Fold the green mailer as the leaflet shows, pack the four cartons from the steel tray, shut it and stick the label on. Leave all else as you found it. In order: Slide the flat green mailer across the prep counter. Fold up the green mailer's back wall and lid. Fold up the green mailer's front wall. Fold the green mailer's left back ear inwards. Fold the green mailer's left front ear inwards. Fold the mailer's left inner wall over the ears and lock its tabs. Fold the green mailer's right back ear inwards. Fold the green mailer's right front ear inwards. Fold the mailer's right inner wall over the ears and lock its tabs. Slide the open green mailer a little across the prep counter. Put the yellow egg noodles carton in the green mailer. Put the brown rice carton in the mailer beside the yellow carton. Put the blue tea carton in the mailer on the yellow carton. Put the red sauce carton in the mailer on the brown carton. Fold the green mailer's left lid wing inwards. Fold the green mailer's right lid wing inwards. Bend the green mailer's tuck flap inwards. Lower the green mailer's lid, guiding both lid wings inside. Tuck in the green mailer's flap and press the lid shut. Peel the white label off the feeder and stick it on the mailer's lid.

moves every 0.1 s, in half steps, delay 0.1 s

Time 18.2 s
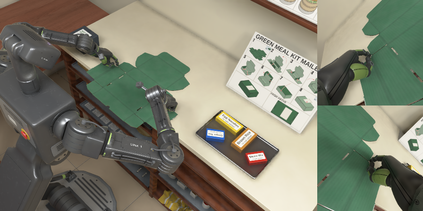C549 R520804502494600494566508574000t533578595i528610621m506540564r490537559l478537555e520756410 L446804575496600496427494432000t533422594i530390621m505459564r490462559l478462555e354749569

R504496502 L504500499494502508500
R504478502 L503484500i499515504
R507464502499496501500 L503470494498504504500
R521470505507484496500i500502499 L506470475507508493500i499504501
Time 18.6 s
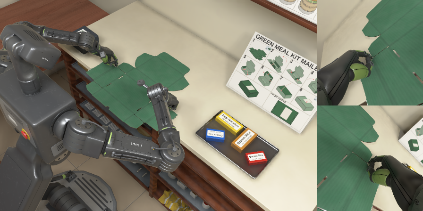C549 R521800503493600493565510575000t533578595i529601624m506540564r490537559l478537555e521754411 L448801575494600494427491433000t533422594i529406625m505459564r490462559l478462555e355748569

R538488505517474492500i500507498 L511480451513512482500i500488497
R547498505521470491500i500508498 L511490439516514476500i500485496
R549498508520470489500 L513490441518514475500i500488496e487512495
R548498510520470489500 L514492442518514475500i500494498
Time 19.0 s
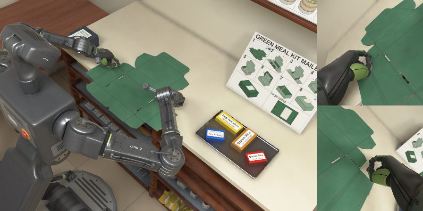C549 R529798505499600503551498586000t533578595i529608622m506540564r490537559l478537555e520754406 L450798566507600504421508439000t533422594i529394623m505459564r490462559l478462555e353749569

R546498511521468491500 L514494442518514475500
R545500510521470491500 L513496444518514475500
R545502510521470491500 L514496445518514475500
R544508514521470493500 L517502445519514476500
